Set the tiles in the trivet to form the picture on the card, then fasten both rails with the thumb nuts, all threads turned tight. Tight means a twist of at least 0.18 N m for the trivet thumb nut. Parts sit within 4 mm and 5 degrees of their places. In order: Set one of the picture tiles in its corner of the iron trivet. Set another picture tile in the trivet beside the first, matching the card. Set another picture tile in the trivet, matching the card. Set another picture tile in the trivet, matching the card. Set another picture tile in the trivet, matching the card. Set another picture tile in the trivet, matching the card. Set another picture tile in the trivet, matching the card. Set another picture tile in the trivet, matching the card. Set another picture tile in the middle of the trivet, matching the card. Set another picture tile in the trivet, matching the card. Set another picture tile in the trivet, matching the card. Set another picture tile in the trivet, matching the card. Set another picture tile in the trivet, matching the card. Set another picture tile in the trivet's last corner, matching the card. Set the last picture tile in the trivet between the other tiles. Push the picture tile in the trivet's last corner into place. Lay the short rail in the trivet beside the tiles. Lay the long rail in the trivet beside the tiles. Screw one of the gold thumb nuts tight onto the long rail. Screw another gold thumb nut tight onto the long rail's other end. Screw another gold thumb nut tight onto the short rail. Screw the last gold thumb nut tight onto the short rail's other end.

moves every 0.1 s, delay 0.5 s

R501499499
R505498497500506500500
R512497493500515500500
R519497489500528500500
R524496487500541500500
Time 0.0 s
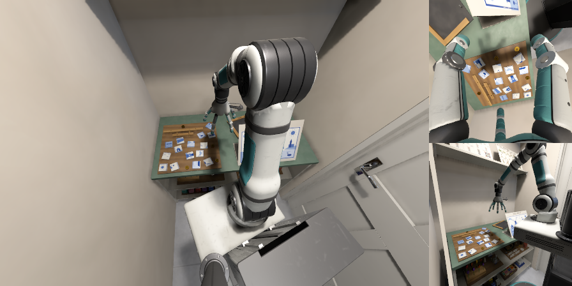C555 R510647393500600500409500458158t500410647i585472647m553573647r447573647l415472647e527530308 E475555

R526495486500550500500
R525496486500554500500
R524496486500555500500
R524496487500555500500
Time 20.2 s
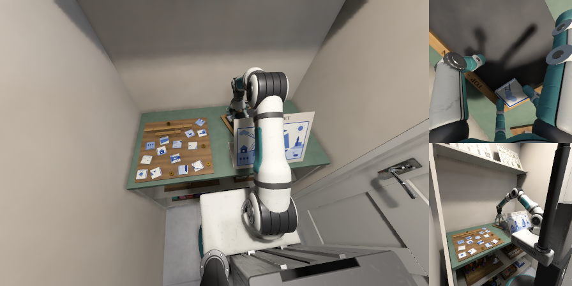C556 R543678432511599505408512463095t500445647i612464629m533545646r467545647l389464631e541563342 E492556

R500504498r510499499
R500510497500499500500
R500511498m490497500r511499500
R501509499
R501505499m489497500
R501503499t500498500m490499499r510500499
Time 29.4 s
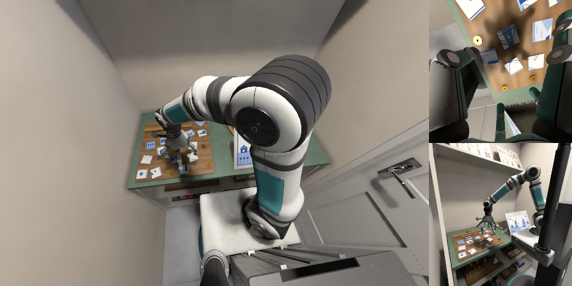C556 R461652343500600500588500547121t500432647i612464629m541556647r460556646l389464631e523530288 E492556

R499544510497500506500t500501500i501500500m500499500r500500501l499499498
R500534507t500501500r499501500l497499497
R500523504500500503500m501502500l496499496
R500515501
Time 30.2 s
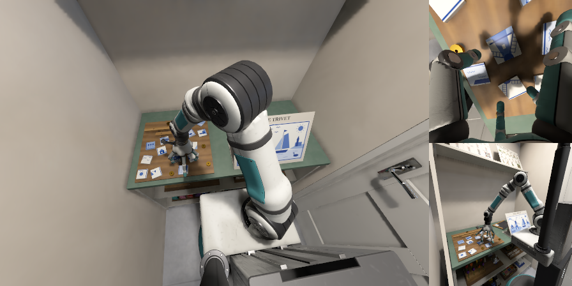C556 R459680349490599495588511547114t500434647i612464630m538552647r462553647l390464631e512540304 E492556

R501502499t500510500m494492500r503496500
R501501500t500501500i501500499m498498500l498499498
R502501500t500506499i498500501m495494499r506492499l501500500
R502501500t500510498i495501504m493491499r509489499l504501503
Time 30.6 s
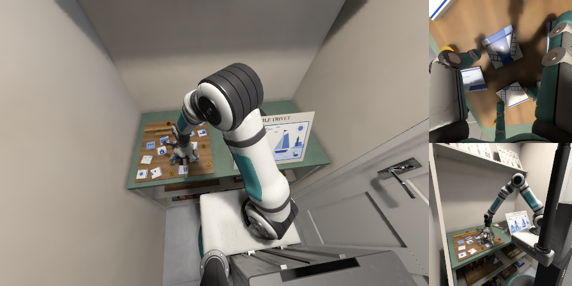C556 R459684349489599495588512547112t500436647i612464630m538552647r462551646l390464632e510541306 E492556

R503501500t500512498i493502505m493491499r509489499l506502505
R503501500t500512498i495502504m490489499r511488499l505502504
Rt500494502i509497492m498502501r503502501l491497492
Rt500491502m498504501
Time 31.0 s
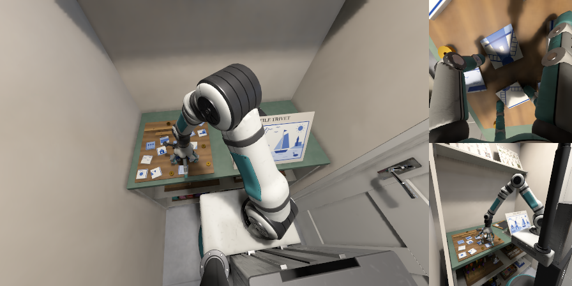C556 R459684349490599495588511546099t500443647i610464632m534546646r464547646l390464632e509542307 E492556

R501498499m498506501r502506501
R502494499m497505500r503506501
R502488500m496504500r504505500
R501484500m495502500
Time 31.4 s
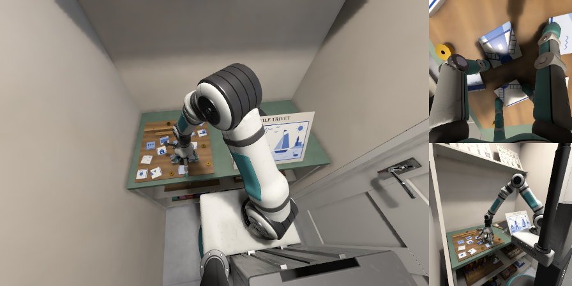C556 R460685350490599495588511547081t500456645i602467639m533539646r467538646l398467638e510542307 E492556

R501488499r505501500
Rm494500500
Rm494499499r506498500
Rm494498499r506497499
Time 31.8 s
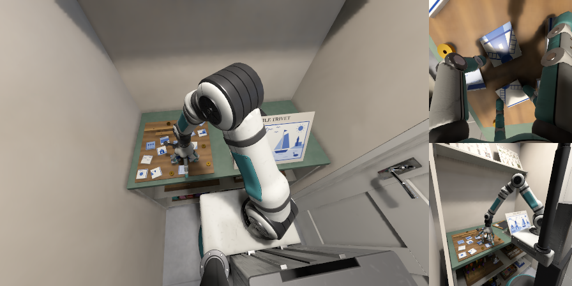C556 R460682349489599495588512547095t500447647i611464631m534545647r466545647l389464631e511541306 E492556

Rm494497499r507497499
Rr507496499
Rm493497499
R501498500t500498500m494498499r506498499
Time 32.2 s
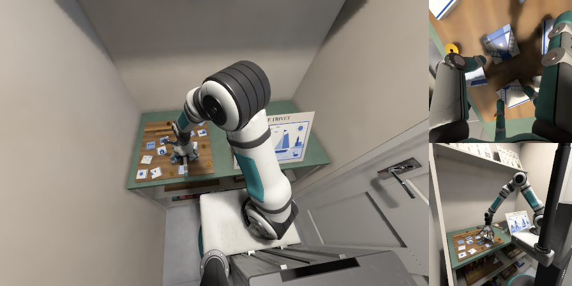C556 R460680349489599495588512547097t500446647i611464631m533547647r466547647l389464631e512539305 E492556

R503492501
R507487505500499500500
R520487515499494500500m493499500
R532490526500487500500r507499500
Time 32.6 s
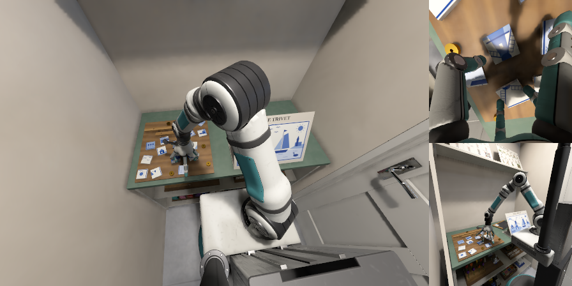C556 R460680349489599495588512547095t500446647i611464631m533545647r467545647l389464631e512539305 E492556

R542492536500480500500
R548495541500474500500
R552498543500470500500
R552499543500468499500
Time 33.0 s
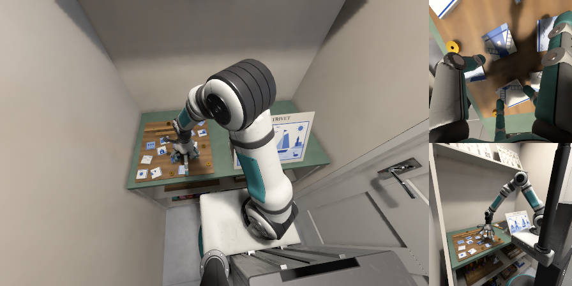C556 R464676353490599494586512550096t500445647i611464631m533545646r467545646l389464631e516538305 E492556

R551499543501466499500r508498499
R551499543501465500500m492499499
R552499543501465499500
R552499543501466499500
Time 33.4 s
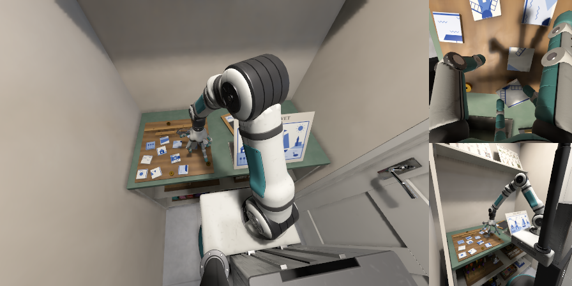C556 R484674370492599490562513578096t500445647i611464631m533545647r467545647l389464631e523540312 E492556

R551499543500468499500
R551499544500469499500
R551500544501472500500
R551500543501477500500
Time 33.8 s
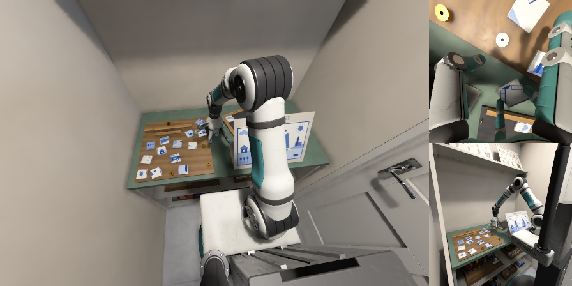C556 R506674389497599488515513598096t500445647i611464631m533545647r467545647l389464631e529545323 E492556

R550501542501486499500m491498499
R547502541501494499500
R539504533r508499499
R529505524
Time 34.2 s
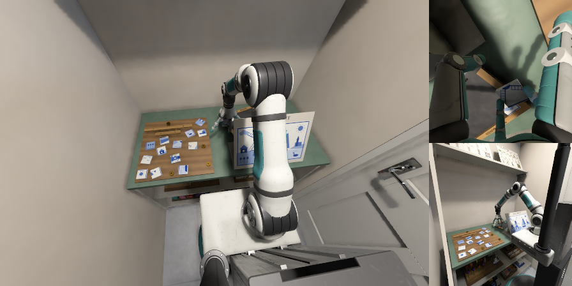C556 R528674409503599488470513594096t500445647i611464631m533545647r467545647l389464631e537553333 E492556

R517506513r509498499
R507507505
R501505501m491499500
R500501500
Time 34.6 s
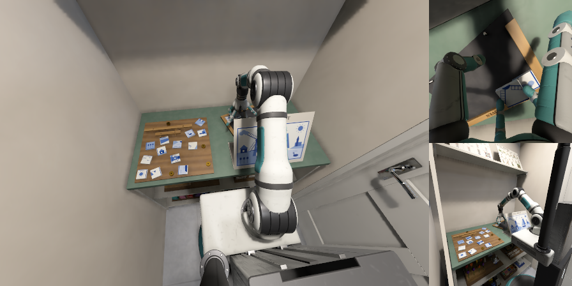C556 R548675426505599488457513589095t500445647i611464631m533545646r467545647l389464631e545565343 E492556

R500499500501499500500
hold
hold
Rm490498499
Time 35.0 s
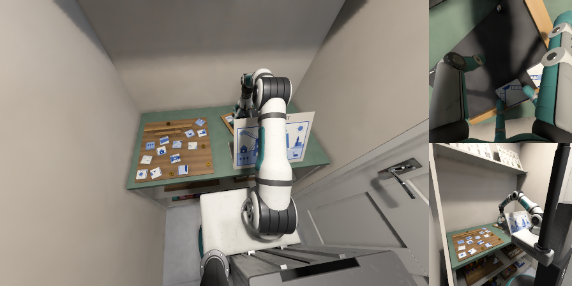C556 R552678430505599488457513590095t500445647i611464631m533545646r467545646l389464631e547570346 E492556

hold
R500498499r510498500
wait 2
Rr510498499
hold
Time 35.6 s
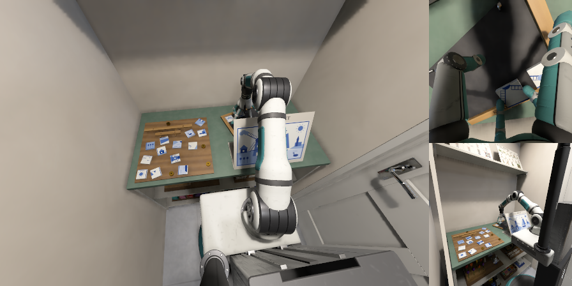C556 R552678430505599489457512589096t500445647i611464631m533545647r467545646l389464631e547569346 E492556

hold
R501505498
R501511498500499500500m490498498
R501511498
R500508499
R500506499m490498499
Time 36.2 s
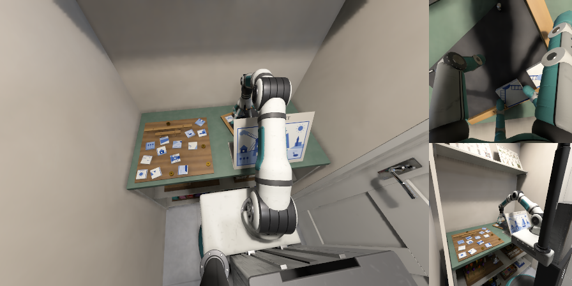C556 R552678430505599489457512589095t500445647i611464631m533545647r467545647l389464631e547569346 E492556

R501503499t500498500m491499499r509500498
R501500499t500495500m493503500r507503499
Rt500491500m496507500r504507499
Rt500492500m498509500r503509500
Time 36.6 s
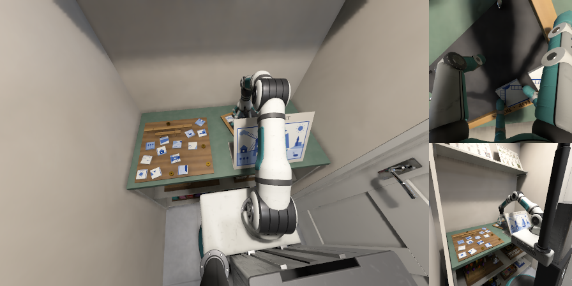C556 R552682430505599489456512589095t500445647i611464631m533545646r467545647l389464631e547571347 E492556

Rm498507500r502508500
Rm499505500r501505500
R500499500t500499500m500504500
Rm500504500r500503500
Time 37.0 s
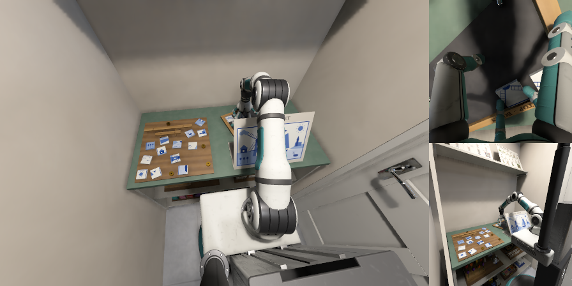C556 R552684430505599489456512589100t500442647i611464631m533547646r467547646l389464631e547572347 E492556

Rm500503500
Rm501502500r500502500
R501498498499500501500r499501500
R505496495496500507500m502499500
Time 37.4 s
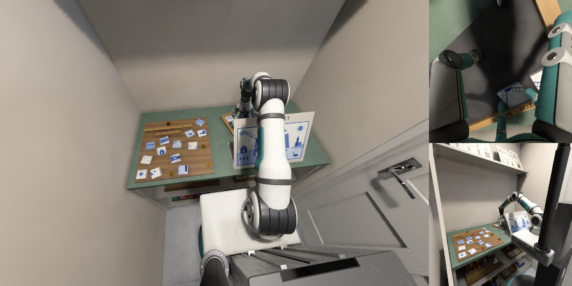C556 R552683430505599489456512589112t500435647i611464631m534554647r466554646l389464631e547572347 E492556

R508494491494500513500m503497500r497498500
R503496493496500510500r497497500
R495498496m502498500
R488499497
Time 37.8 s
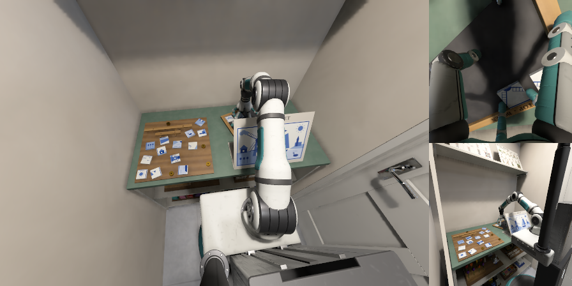C556 R552683429505599489456512589116t500435647i611464631m535556647r465556647l389464631e547572347 E492556

R487499497m500499500
R488499497
R490499498500500501500
R494499499
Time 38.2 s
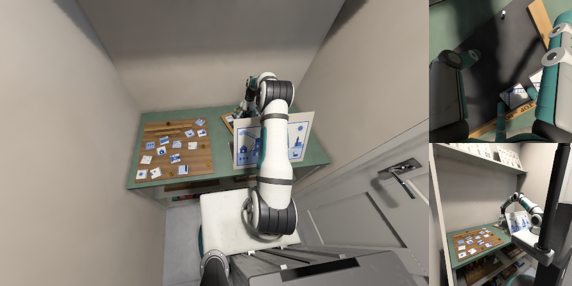C556 R552682427493598483454512588116t500435647i611464631m538554647r462554647l389464631e550573347 E492556

hold
hold
R503498499
R506497500
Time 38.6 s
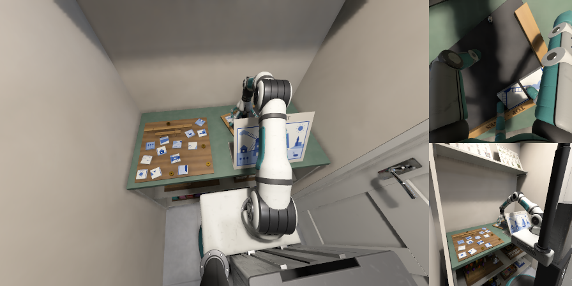C556 R547682426492598483454512588115t500435647i611464631m538553647r462553647l389464631e548572347 E492556

R506495500
R504492499
R501488499
R499487499
R494488495
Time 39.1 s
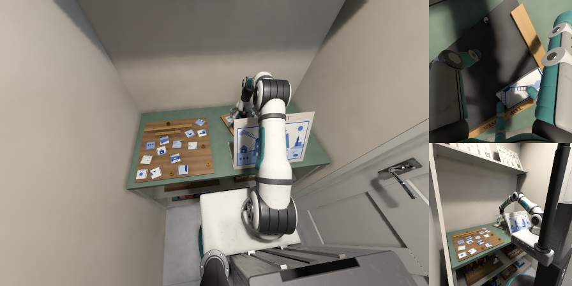C556 R548682426492598483454512588115t500435647i611464631m538553647r461553647l389464631e549572347 E492556

R486489490
R471491482500500499500
R459494476
R451496471500500499500
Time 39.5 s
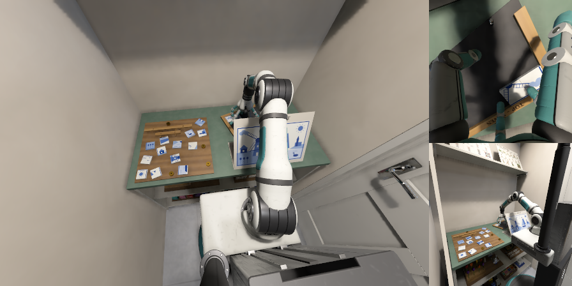C556 R549678426492598483454512588115t500435647i611464631m538553647r462553647l389464631e549570346 E492556

R448497469501501499500
R446498468501501499500
R446499468500501499500
R447499468500501498500
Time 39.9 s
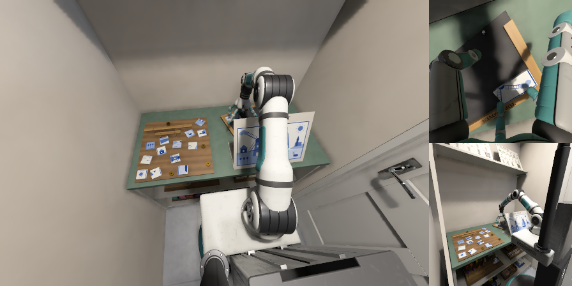C556 R539674421493598483454512588115t500435647i611464631m538553647r462553647l389464631e543562341 E492556

R447499468501501498500
R447499468501501499500
R447499468501501499500
R447499468500501499500
